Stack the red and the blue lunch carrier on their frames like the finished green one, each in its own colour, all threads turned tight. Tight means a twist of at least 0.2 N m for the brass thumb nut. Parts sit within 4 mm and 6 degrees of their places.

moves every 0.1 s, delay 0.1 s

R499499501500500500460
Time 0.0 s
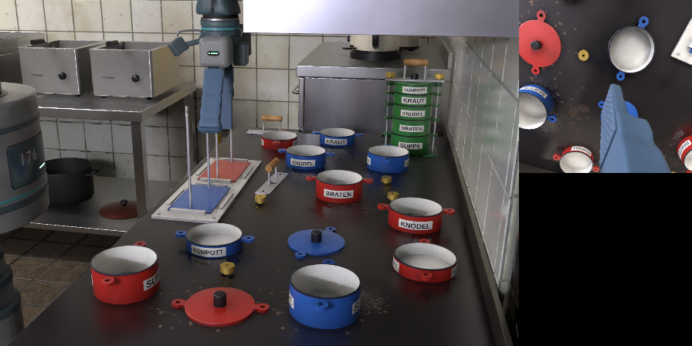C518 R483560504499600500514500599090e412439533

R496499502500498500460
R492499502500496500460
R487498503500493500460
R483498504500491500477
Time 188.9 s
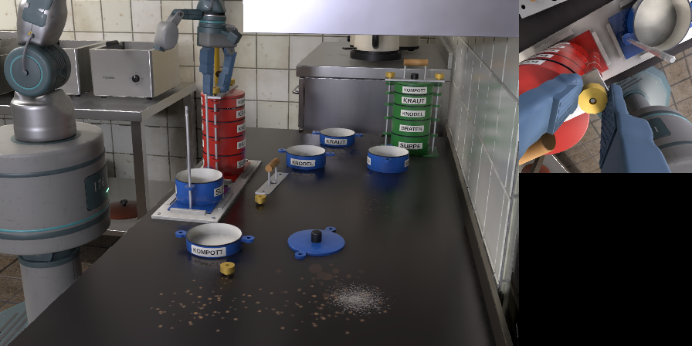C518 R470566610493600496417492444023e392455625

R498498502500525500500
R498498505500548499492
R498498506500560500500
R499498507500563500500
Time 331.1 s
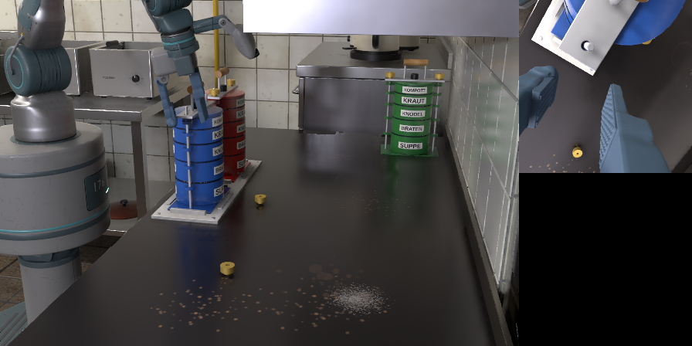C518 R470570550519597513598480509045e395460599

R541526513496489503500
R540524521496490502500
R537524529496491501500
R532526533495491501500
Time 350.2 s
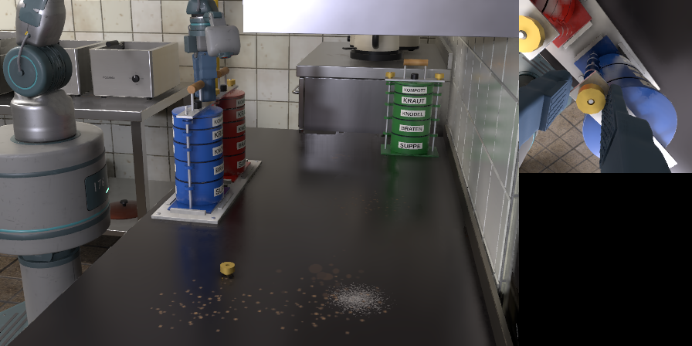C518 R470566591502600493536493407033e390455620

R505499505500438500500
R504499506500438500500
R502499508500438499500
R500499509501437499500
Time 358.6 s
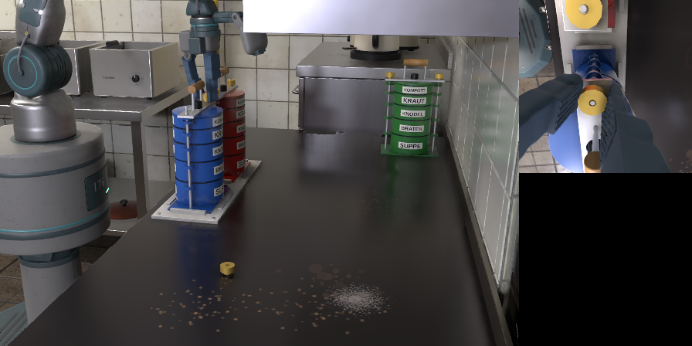C518 R471566592505600496580494440023e390454620

R496498497499538500500
R498498498500515500500
hold
hold
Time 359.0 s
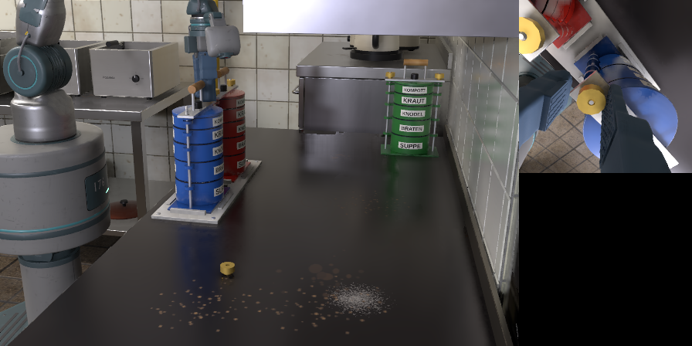C518 R470566591502600493535493407033e390455620

hold
hold
hold
R499490500
R499481500501500499512
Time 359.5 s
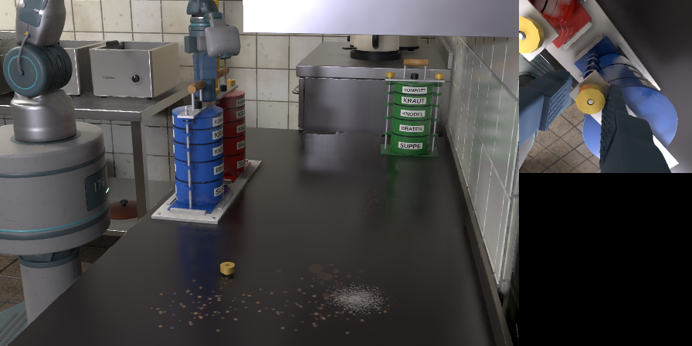C518 R470566591502600493535493407033e390455620

R501479503506502496500
R505485506512503493500
R512494507518503490500
R518501504521502488500
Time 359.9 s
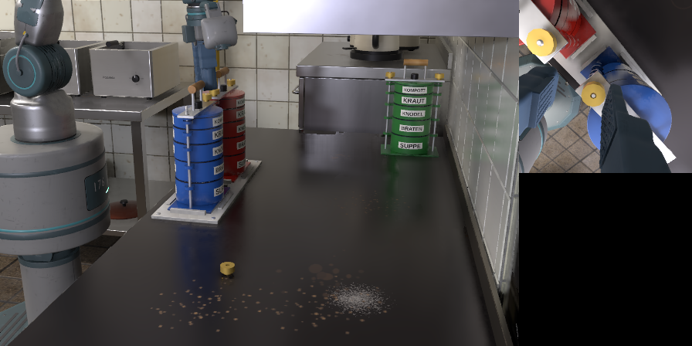C518 R472559592508600504533502405045e387454620

R526510497522499489500
R532516488522495490500
R532518474519491493500
R524514461514487494500
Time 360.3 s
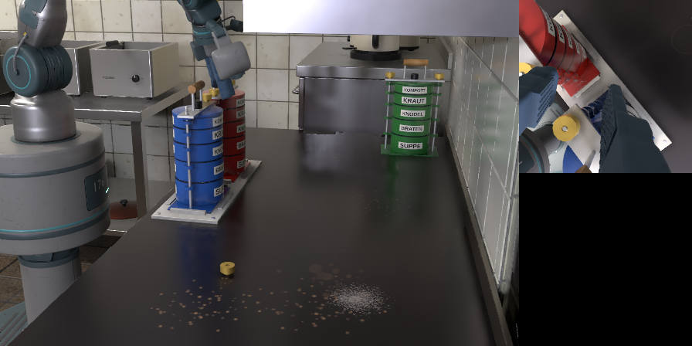C518 R483564590521591535538525411045e395457611

R513508450509485496500
R503504445505484497500
R495503443501483498500
R490505444497482497500
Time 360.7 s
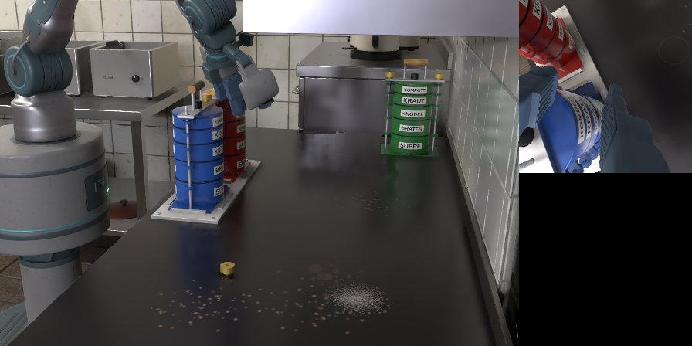C518 R488567571517585549555534423045e410470592

R485512446493480496500
R481519448489478495500
R479528452487475495500
R480533454486473494500
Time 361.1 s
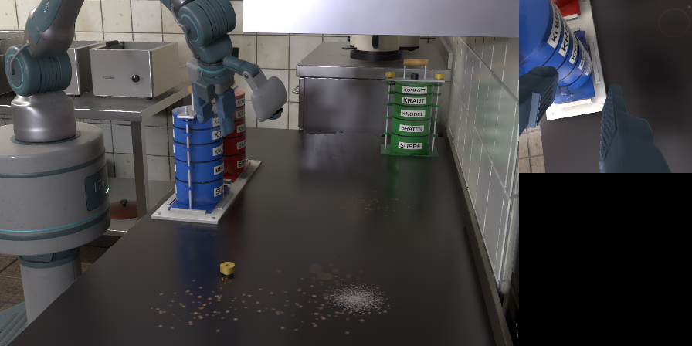C518 R481574546507589545579523443045e414479580

R484536456486471494500
R490535457486469495500
R497533458486468495500
R503530458487468495500
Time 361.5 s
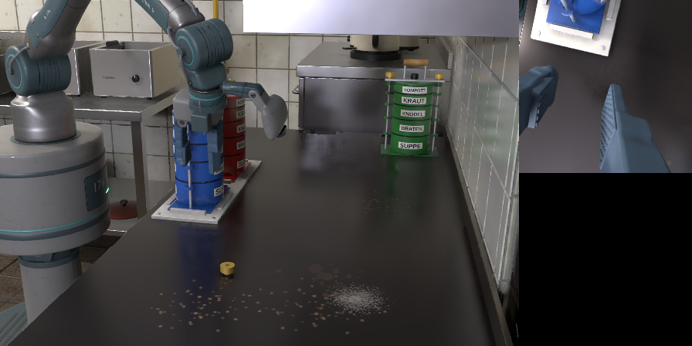C518 R475588528498595530597509478045e416487573

R509525457488468495500
R515522456488468495500
R521519456488468495500
R523518457489468495500
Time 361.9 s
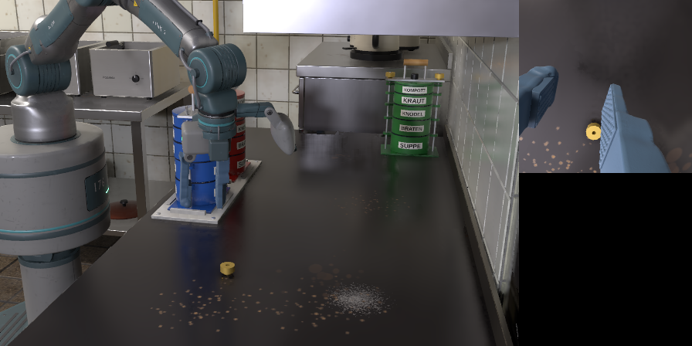C518 R479599509495599513597502523045e421498566

R523521462491472495500
R519525469493477495500
R512524482495486497500
R506519494
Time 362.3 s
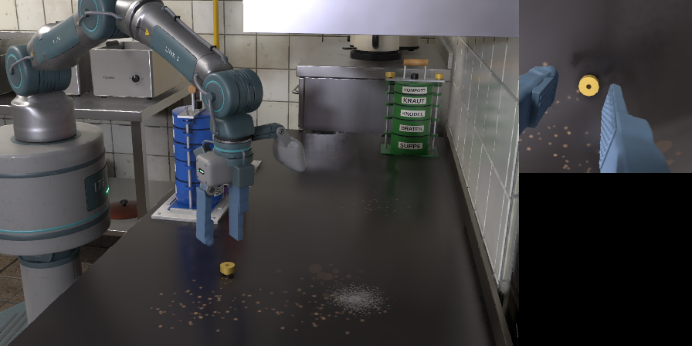C518 R487609494498600502582500557045e427513560

R503510500
hold
R499498501499500499500
hold
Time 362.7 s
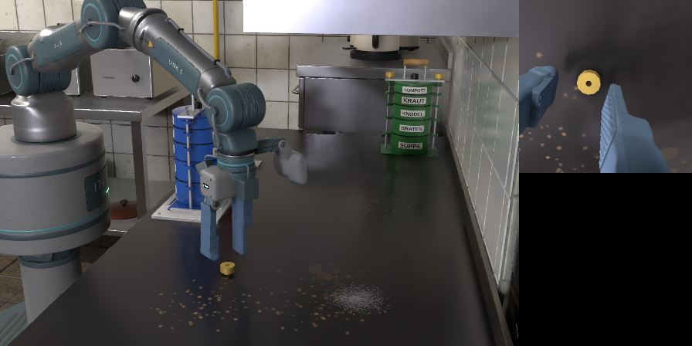C518 R488613493499600500581501558045e428518559

hold
R500507502
R499515502
R498518501
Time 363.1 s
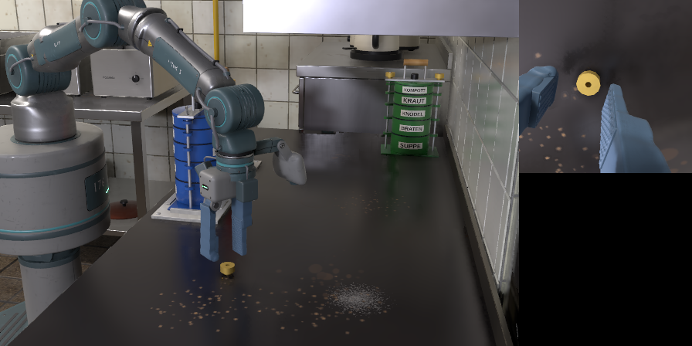C518 R488615494499600500581501558045e428517559

R496514499
R495510498
R495507498
R497502499
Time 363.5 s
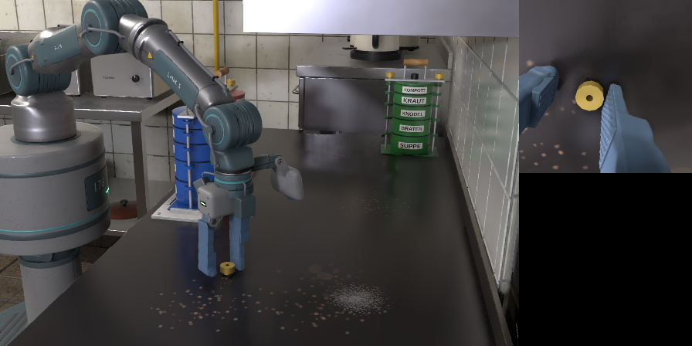C518 R487621493499600500581501558045e428520558

hold
hold
R499498501500500500460
R499498501500500500460
R499498501500500500460
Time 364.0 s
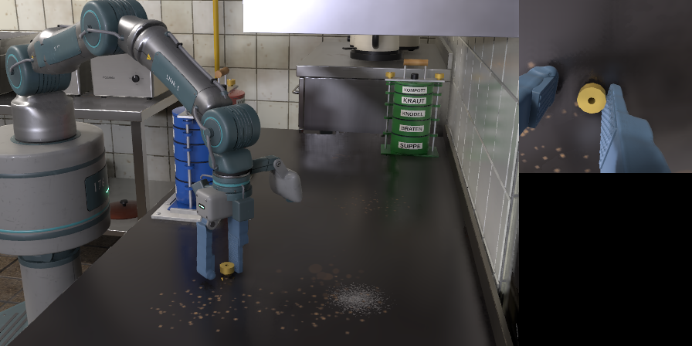C518 R487622493499600500581501558045e428521558

R499498501500500500467
hold
hold
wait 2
R500490502
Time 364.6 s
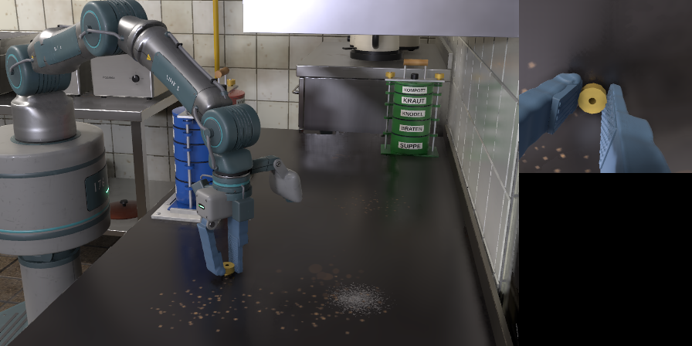C518 R487622493499600500581501558024e428521558

R499482503
R497473508
R493470515
R490464525
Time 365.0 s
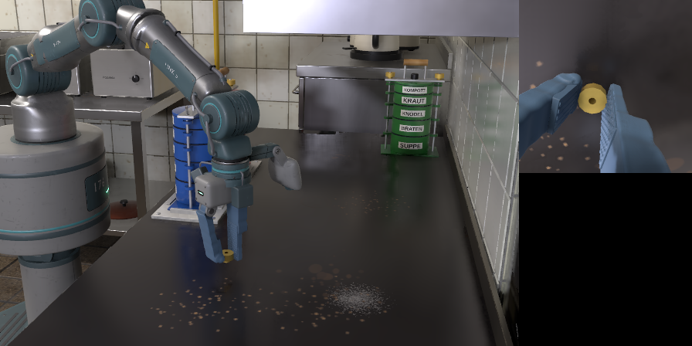C518 R486615494499600500581501558024e427516559

R487462532500499500500
R486461537
R485462539
R486462540501499500500
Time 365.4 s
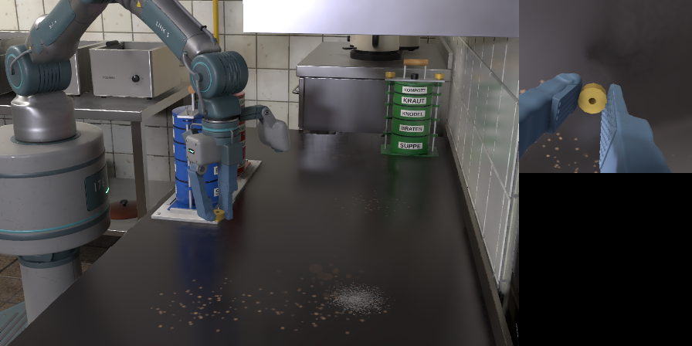C518 R481600507500600499581501559024e422497568

R486462540
R486463540
R486463540
R487462540500499500500
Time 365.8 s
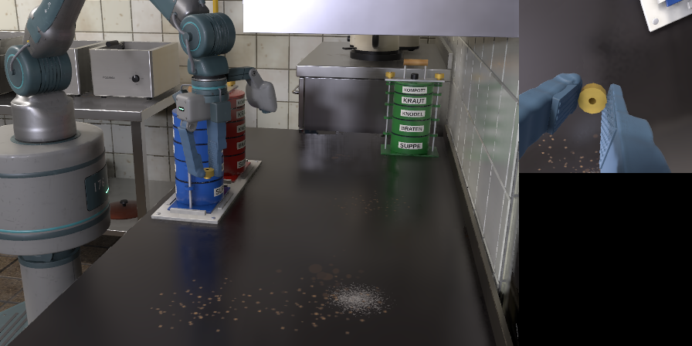C518 R476585524500600499580500560024e414480580

R487462540
R487462540501499501500
R488463539
R489466536501499501500
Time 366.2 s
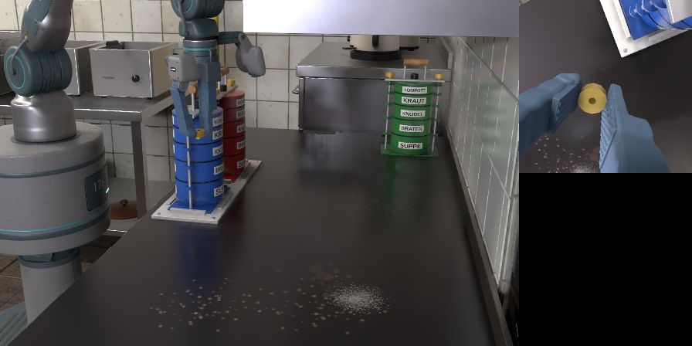C518 R471571540500600499579500561024e405467594

R490471531
R493478523
R495484516
R497492509
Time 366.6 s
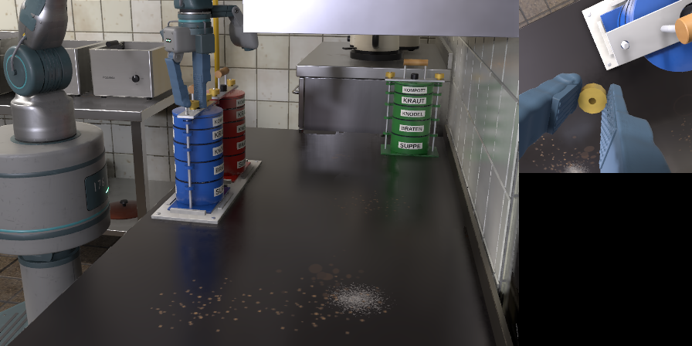C518 R468560551500600499579501561024e398460603

R498496504
hold
hold
R497498508
R494498515
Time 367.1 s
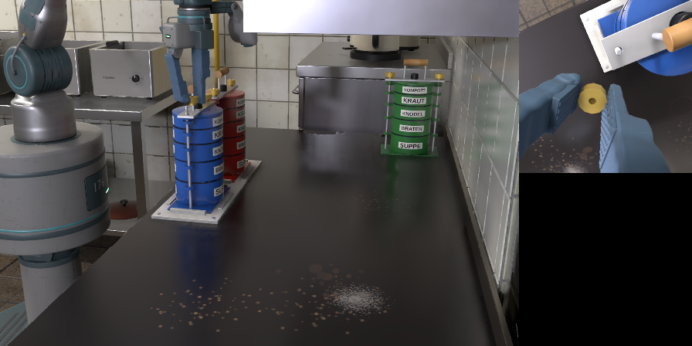C518 R468559552499600500579500561024e396459604

R491498521
R491499521
R492502519
R494504515
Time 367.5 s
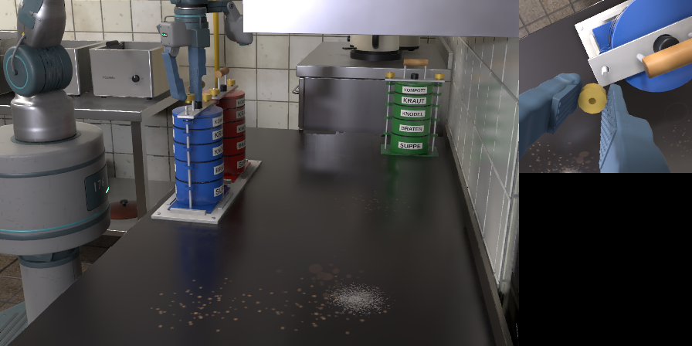C518 R465559559500600500579501561024e393457609

R496505509
R498505504
R499504501
R499504501
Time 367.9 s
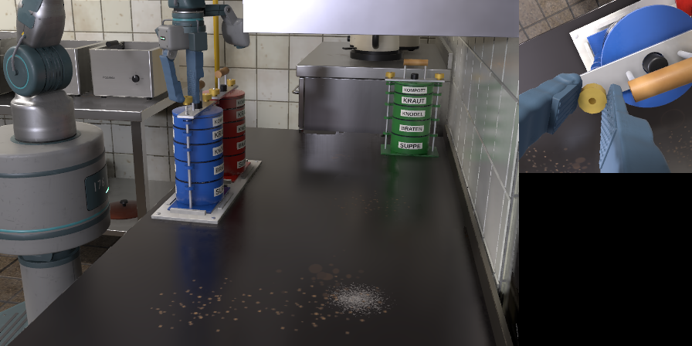C518 R463561563499600500579501561024e392456610

R499503501
R499503501
hold
hold
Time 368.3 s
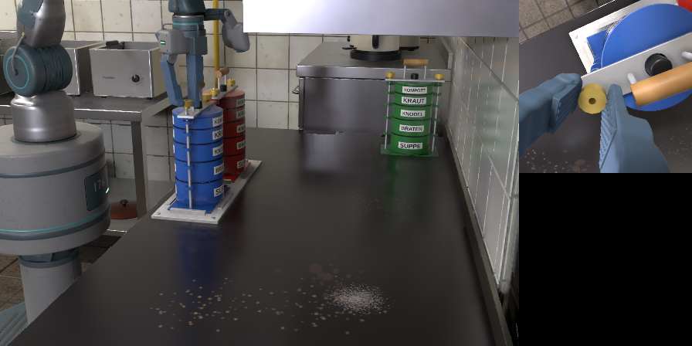C518 R463563563499600500579501561024e392457610

hold
R499501501
R499503501
R499504501
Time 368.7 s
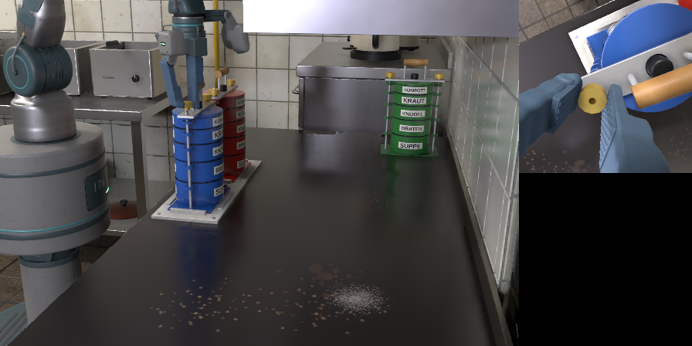C518 R463564563499600500579500561024e392457610

R499503501
R499502501
hold
hold
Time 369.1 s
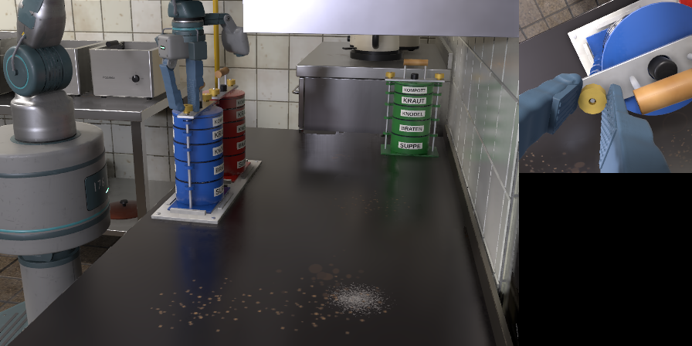C518 R463565563500600500579500561023e393457609

R501501499500523501500
R502501497500547501500
R502500495500559500500
R500500495499559500500
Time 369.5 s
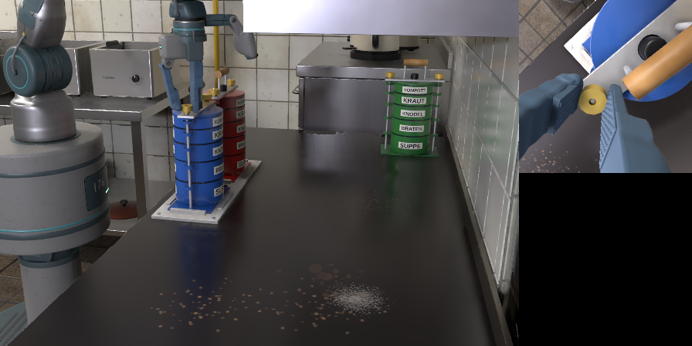C518 R464565562499600501597501524023e394458608

R499500495499560500500
R497500495499560500500
R496500495499560500500
R495500496499556501510
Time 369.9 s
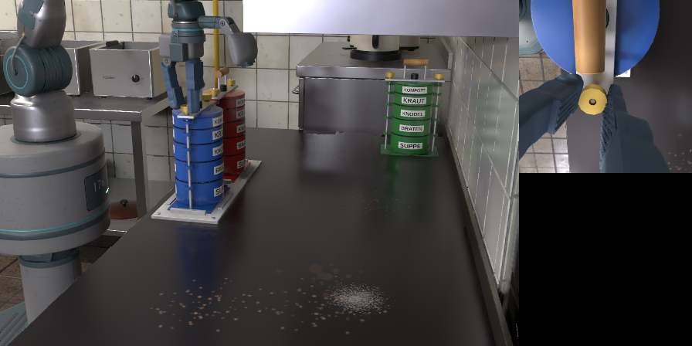C518 R464566560500600500583500444023e394458607

R496500497500537501500
R498500498
hold
R500499500499500500500
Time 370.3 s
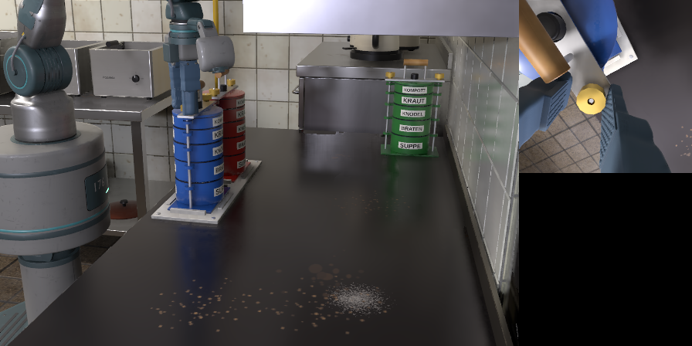C518 R463566558499600501551501414033e394458607

hold
hold
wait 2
R501498503499475499500
R503498506499450499500
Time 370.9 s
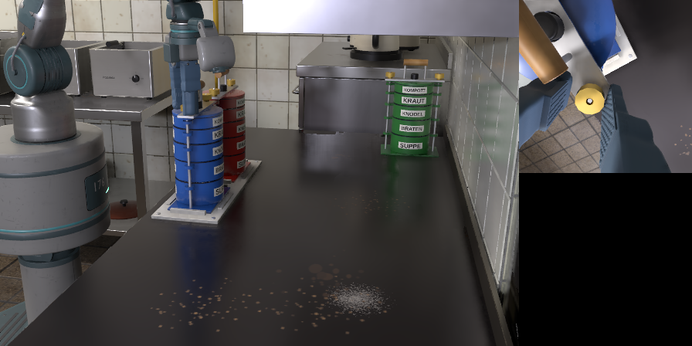C518 R463566558499600500551500414033e394458607

R504498508498438498500
R503499508499438497500
R500499508500438497500
R498498508500438498500
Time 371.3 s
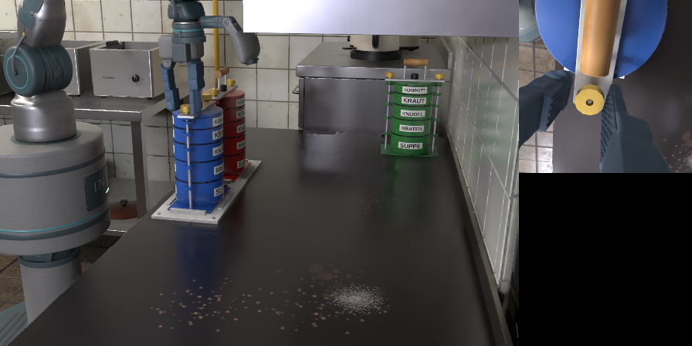C518 R465566560502600499597498475033e393457608

R497498508500437498500
R495499507501441498485
R495499504501462499500
R497499501501489499500
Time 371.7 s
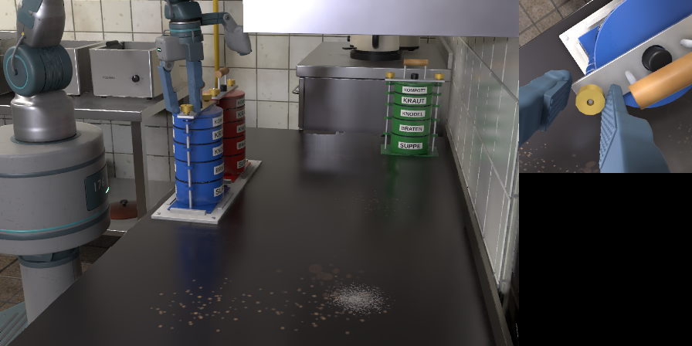C518 R464566563504600503581495558033e392457609

R499499499501523500500
R501499496500548500500
R502499494500561500500
R500499493500563500500
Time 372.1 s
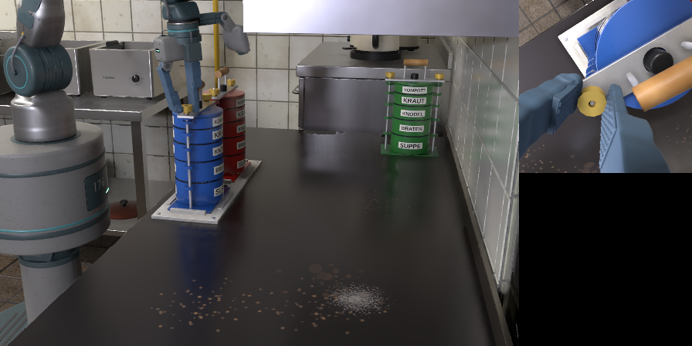C518 R464566563505600503591494541023e391457609

R498498493500564500492
R497498493499563500500
R495498494499563500500
R495498495499559500510
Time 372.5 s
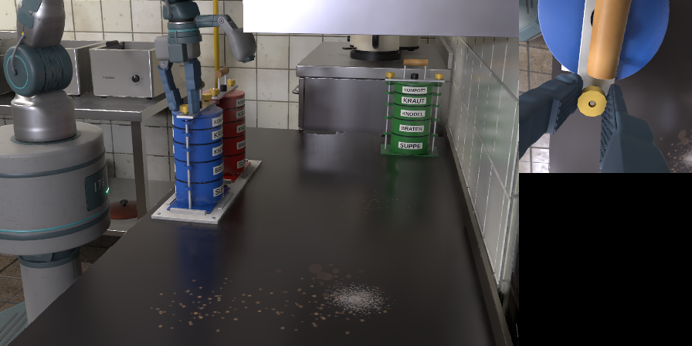C518 R464566560505600497589494455023e391457609

R496498497499538500500
R499498499499511500500
R502498502499477500500
R504499505500452500500
